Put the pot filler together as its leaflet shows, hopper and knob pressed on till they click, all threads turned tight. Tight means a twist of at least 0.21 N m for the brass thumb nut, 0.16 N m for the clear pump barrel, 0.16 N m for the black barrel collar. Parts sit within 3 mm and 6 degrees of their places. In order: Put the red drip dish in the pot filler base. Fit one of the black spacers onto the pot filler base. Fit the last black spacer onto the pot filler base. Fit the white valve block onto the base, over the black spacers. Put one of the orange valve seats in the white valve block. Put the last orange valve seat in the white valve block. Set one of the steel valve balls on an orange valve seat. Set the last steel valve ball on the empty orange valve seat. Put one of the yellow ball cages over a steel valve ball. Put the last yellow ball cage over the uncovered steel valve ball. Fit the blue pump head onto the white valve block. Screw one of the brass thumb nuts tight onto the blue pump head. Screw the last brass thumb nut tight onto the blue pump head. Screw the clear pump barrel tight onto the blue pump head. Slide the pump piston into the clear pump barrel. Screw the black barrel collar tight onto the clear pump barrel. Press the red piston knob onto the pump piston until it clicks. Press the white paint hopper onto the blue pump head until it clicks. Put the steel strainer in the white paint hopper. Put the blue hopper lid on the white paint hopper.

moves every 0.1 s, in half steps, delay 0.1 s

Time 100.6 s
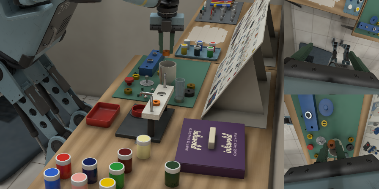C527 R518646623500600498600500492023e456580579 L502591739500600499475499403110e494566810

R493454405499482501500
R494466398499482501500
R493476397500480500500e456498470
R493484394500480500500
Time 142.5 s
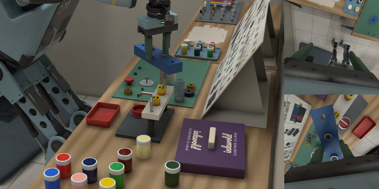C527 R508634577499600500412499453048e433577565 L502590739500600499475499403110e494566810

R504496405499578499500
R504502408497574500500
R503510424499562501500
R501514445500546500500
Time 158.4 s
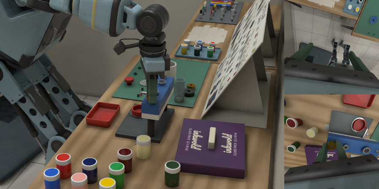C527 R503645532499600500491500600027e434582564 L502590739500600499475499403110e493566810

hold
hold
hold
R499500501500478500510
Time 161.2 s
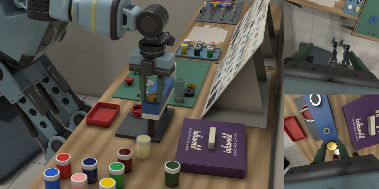C527 R503645532499600500597501475035e433588563 L502590739500600499475499403110e493566810

R500500500500392500500
R500500500500390500500
R500500500500394500500e501498499
R500500500500412500500
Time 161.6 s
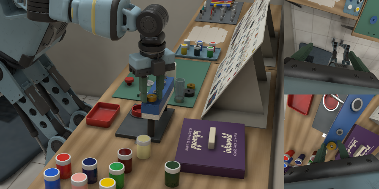C527 R503645533499600500585500552035e433588563 L502590739500600499475499403110e493566810

R500498500500440500487
R500500500500490500500
R500500500500536500500
R500500500500574500500
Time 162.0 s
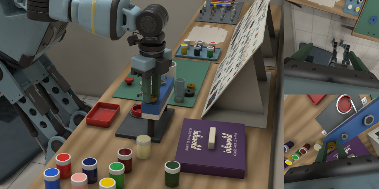C527 R503645533499600500568500574027e433588563 L502590739500600499475499403110e493566810

R500500500500598500492
R500500500500608500500
R500500500500610500500e503494500
R500500500500610500500
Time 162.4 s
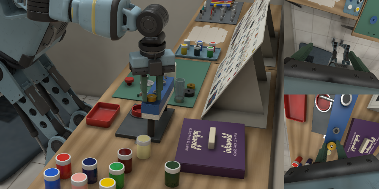C527 R503645533499600500599501512027e433588563 L502590739500600499475499403110e493566810

R500500500500610500500
R499500499500610500500
R499500499500610500500e501492501 Le500502500
R499500499500610500500
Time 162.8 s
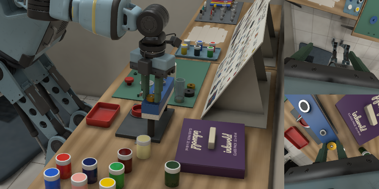C527 R503645533499600500576501436027e433587563 L502590739500600499475499403110e493565810

R499500499500610500500
R497500500500610500500
R497500500500610500500
R497502500500610500500e501494501
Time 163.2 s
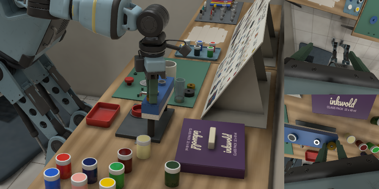C527 R503645532499600500506500400027e433586563 L502590739500600499475499403110e493566810

R499502501500610500500
R499502501500610500500
R499502501501610501500
R499502501501610501500
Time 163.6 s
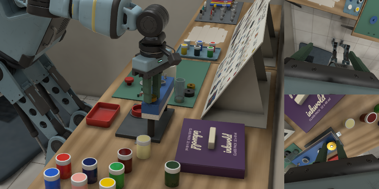C527 R503645532499600500431499427027e433586563 L502590739500600499475499403110e493566810

R499502501500610500500e500490503
R499502501500610500500
R499502501500610500500
R499502501501610499500
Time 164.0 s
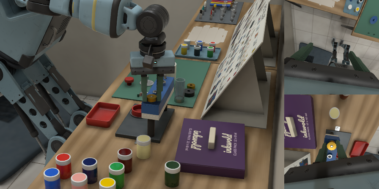C527 R503645532499600500400499500027e434584564 L502590739500600499475499403110e493566810

R499502501501610499500
R500502503500610500500
R500502503500610500500
R500502503500610500500e501494501
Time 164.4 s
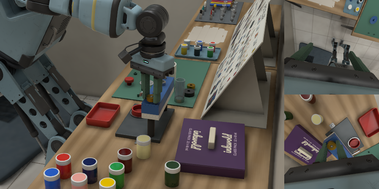C527 R503645532499600500431500573027e434584564 L502590739500600499475499403110e493566810

R500502503500606500500
R501502501500586500500
R500502500500564500500
R500502500500534500500
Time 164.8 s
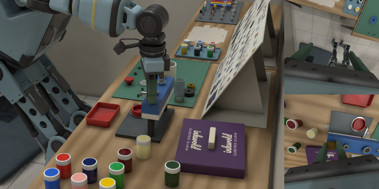C527 R503645532499600500494500600027e434583564 L502590739500600499475499403110e493566810

R500502500500512500500
hold
hold
R500502500500476500510
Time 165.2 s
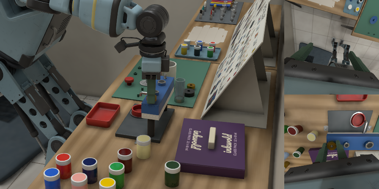C527 R503645532499600500505500600027e434583564 L502590739500600499475499403110e493566810

R500502500500450500508
R500500500501422499500e497498500
R501498501501402499500
R501498501500392500500
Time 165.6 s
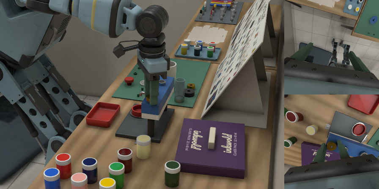C527 R503646532499600500462499593035e434583564 L502590739500600499475499403110e493566810

R500500500500392500500
R500500497500392500500
R500500500500390500500
R500500500499390499500e500502497
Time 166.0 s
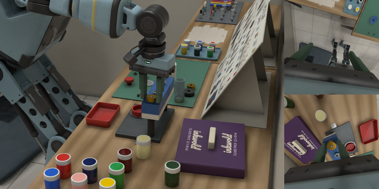C527 R503645532499600501407499537035e434584564 L502590739500600499475499403110e493566810

R500500500499390499500
R500500500500388500500
R500502500500390500500
R500500500500390500500
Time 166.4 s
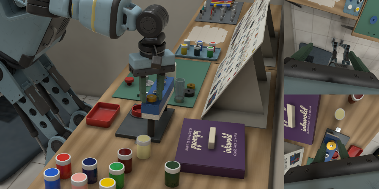C527 R503645533499600500410499457035e433585563 L502590739500600499475499403110e493566810

R500500500500390500500e501498501
R501500501500390500500
R501498501500390500500
R499500499500390500500
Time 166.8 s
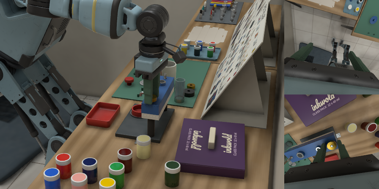C527 R503645533499600500469500405035e433586563 L502590739500600499475499403110e493566810

R501500499501390499500
R500502500500390500500
R500500500500390500500e499500499
R500498500500390500500
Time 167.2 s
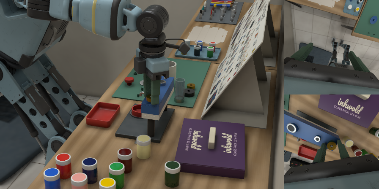C527 R503646533499600500548501412035e433587563 L502590739500600499475499403110e493566810

R500500500500390500500
R500502500500390500500
R500500500500390500500
R500500500500390500500e499498499
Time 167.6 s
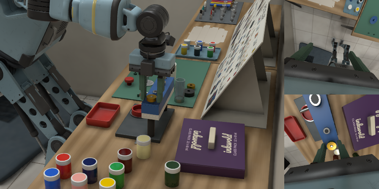C527 R503645532499600500597501475035e433588563 L502590739500600499475499403110e493565810

R500500500500390500500
R500500500500390500500
R500500500500394500500
R500500500500412500500
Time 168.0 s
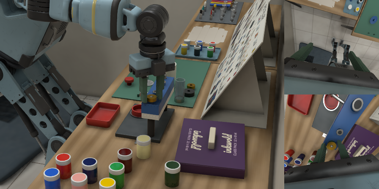C527 R503646532499600500585501553035e433588563 L502590739500600499475499403110e493566810

R500500500500442500487
R500500500500490500500
R500500500500536500500
R500500500500574500500e500492500
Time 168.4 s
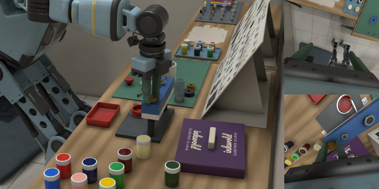C527 R503646533499600500567501574027e433589563 L502590739500600499475499403110e493566810

R500500500500598500500
R500500500500608500493
R500500500500610500504
R500500500500608500500
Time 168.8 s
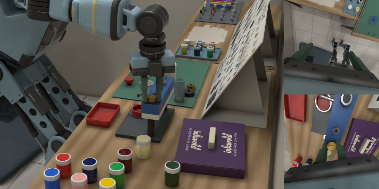C527 R503646533499600500599501512027e433588563 L502590739500600499475499403110e493566810

R500500500500608500500e500494500
R500500500500610500500
R500500500500610500500
R500500500500610500500
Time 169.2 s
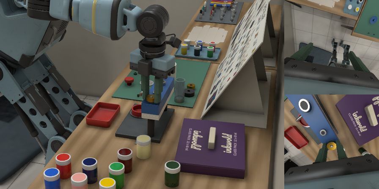C527 R503646533499600500577501436027e433587563 L502590739500600499475499403110e493565810

R500500500500610500500e500492500
R499500501500610500500 Le503504497
R499500501500610500500
R499500501500610500500e501496501
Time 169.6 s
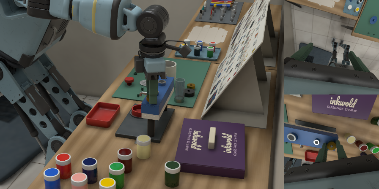C527 R503646532499600500507500400027e433586563 L502591739500600499475499403110e493565810

R499500501500610500500
R499500501500610500500
R499500501500610500500
R499500501500610500500
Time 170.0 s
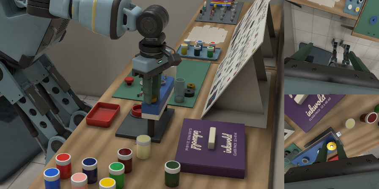C527 R503646532499600500432499427027e433586563 L502590739500600499475499403110e493566810

R499500501501610501500e501490504
R499500501501610501500
R499500501500610500500
R499500501500608500500
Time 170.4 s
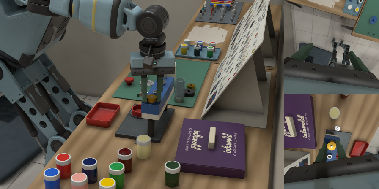C527 R503646532499600500400499499027e434584564 L502590739500600499475499403110e493565810

R499500501500610500500
R499500501500610500500
R499500501500610500500e500492503
R499500501500610500500
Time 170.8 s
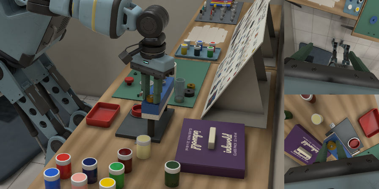C527 R503646532499600500431499572027e434584564 L502590739500600499475499403110e493565810

R499500501500606500500
R500500500500588500500
R500500500500564500500
R500500500500534500500
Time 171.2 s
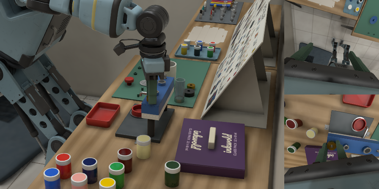C527 R503646532499600500493500600027e434583564 L502590739500600499475499403110e493566810

R500500500500512500500
hold
hold
R500500500500478500510
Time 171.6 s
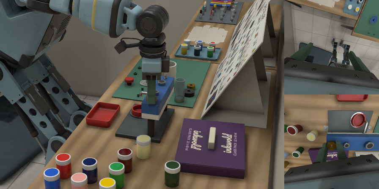C527 R503646532499600500504500600027e434583564 L502590739500600499475499403110e493566810

R500500500500454500508
R500500500500426500500e501496501
R500500500500406500500
R501498501500398500500
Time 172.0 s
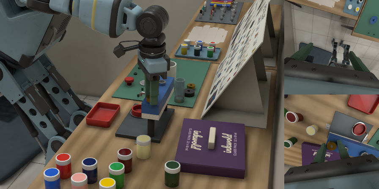C527 R503646532499600500464500593035e434583564 L502590739500600499475499403110e493566810

R500500500500396500500
R499502499500396500500
R500500500500396500500
R500500500500396500500
